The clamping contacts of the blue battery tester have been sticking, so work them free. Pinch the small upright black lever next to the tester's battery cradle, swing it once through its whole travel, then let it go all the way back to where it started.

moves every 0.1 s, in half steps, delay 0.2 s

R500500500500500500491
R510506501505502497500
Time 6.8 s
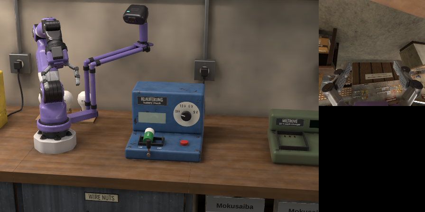C520 R424624636522580444596492526082

R524518503509504491481
R542530506518508484500
R559542510527512480473
R573552512536516475500
R583558516544518474490
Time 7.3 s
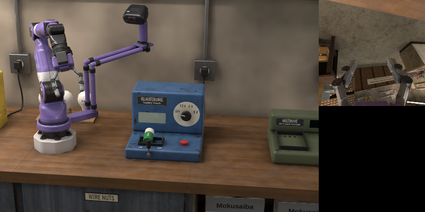C520 R431629636526584452596481520058

R587560516550520475500
R587560516554524477489
R587560516557526484500
R586560518560526488500
R585560516564528493500
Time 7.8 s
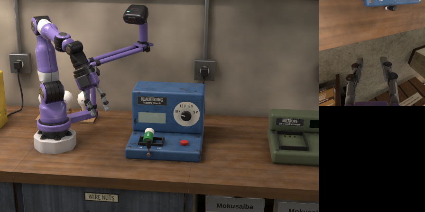C520 R454645640537591485591460486034

R585560516567530497500
R579556515564528505500
R569548512557524508500
R555538510545520509500
R539526508533514509500
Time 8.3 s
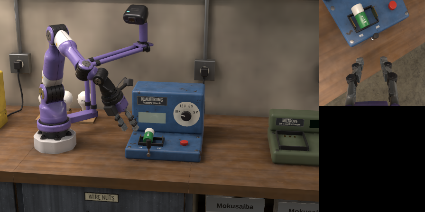C520 R477661645538588529581483444034

R524516503520510505500
R508506499508504501500
hold
hold
R502502502
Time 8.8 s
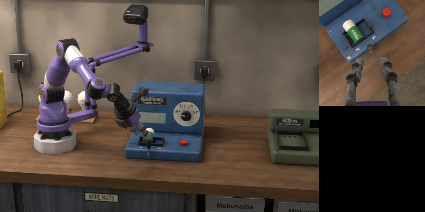C520 R484666646537582544576500435034

R503508507
R505516511
R508524513
R512528516
R512528518
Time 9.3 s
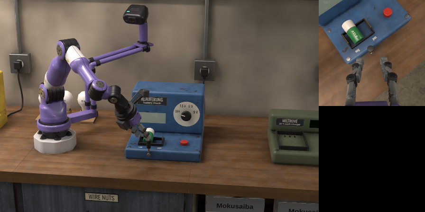C520 R485669648537582544576500435034

R510526516
R508520511
R507516509500500500477
R503510507
R504504503
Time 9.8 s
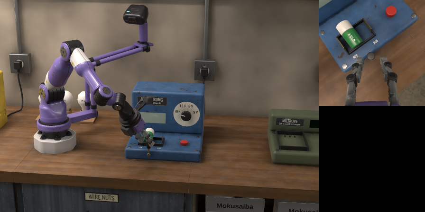C520 R488676652537582544576500435034

R502502500
hold
hold
R500500498500502500493
hold
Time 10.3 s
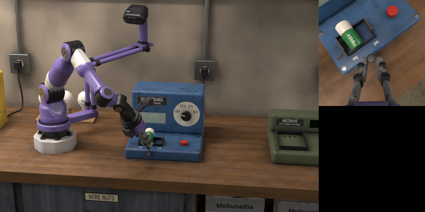C520 R488677652537582544576500435016

hold
R498500500499494490500
R494502499497488477500
R488502498497482465500
R484504500496476459500
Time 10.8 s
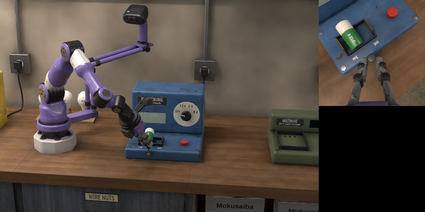C520 R488677652541580545577496437016

R482506499492472454500
R480510501491470450500
R480512501489470448500
R482514501485470449500
R484516502483472449500
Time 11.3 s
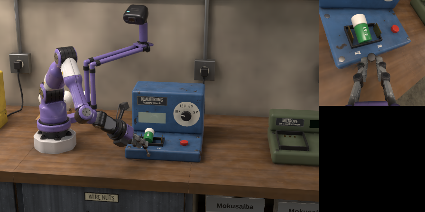C520 R483679652560559553580457457016

R486518502481474449500
R486522502477476450500
R488524502473478452500
R490526503472482456500
R494524501473486462500
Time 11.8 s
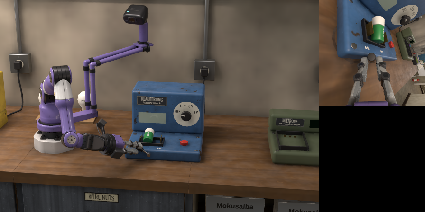C520 R479684653571536561554417486016

R496522501476490468500
R498520502481496477500
R500518502489498490500
R500516502
hold
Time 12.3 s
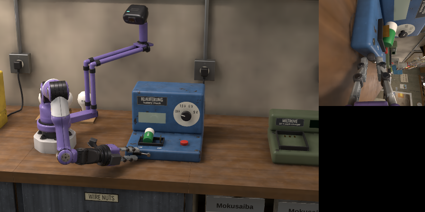C520 R478688653575524561524403508016

hold
R502508500
hold
hold
R502498500503500510500
R502490500507502519500
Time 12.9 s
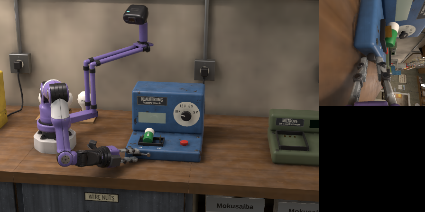C520 R477689653575523562524403508017

R504482501516506531500
R506478501525510540500
R510476501527514548500
R514474502527518550500
R516476502525522552500
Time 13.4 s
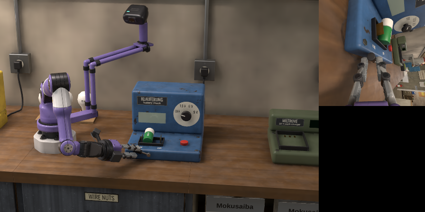C520 R478685653571535562548413494016

R518480503523526552500
R518482503521528551500
R518484503517528553500
R520486501514530555500
R520488501511530552500
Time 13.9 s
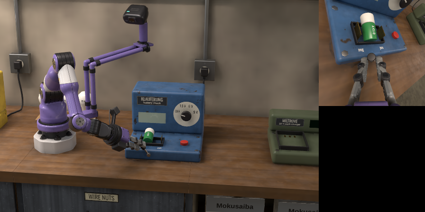C520 R482680652562557555578450464015

R520490501508528546500
R518492501506526541500
R514494500505522535500
R512496500502518527500
R512496500502510514500
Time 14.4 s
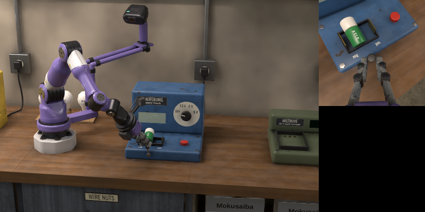C520 R487677652543578546580491440016

R510498499501504506500
hold
hold
R500500500500500500500
hold
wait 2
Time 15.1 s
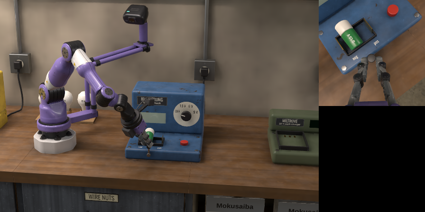C520 R488677653536583544576501435015

R500500500500500500512
hold
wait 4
R500500500500500500509
R498492498500500498500
R495482493501502496518
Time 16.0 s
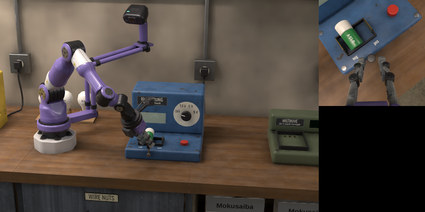C520 R488677652536583544576501435028

R490472486
R484460482500500500523
R483450479
R481446477500500500519
R483454479
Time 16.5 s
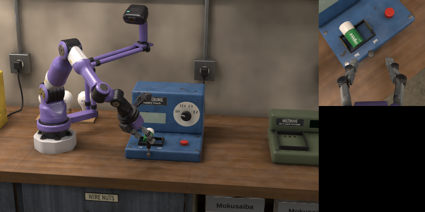C520 R486671650538582543576500435063

R486464484
R493478491
R498492498
hold
hold
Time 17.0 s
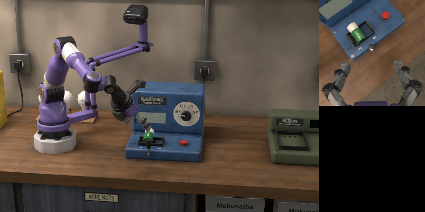C520 R482660645538582543576500435082

hold
hold
hold
hold
hold
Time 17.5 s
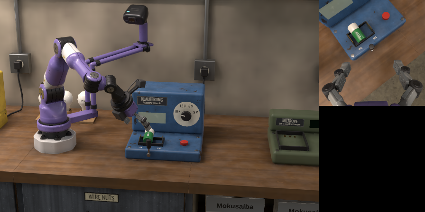C520 R482659645538582543576500435082

hold
hold
hold
hold
hold
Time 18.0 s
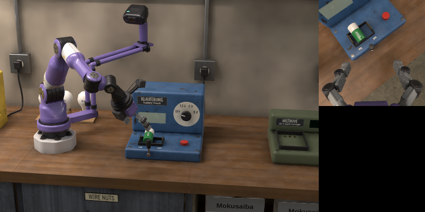C520 R482659645538582543576500435082

done
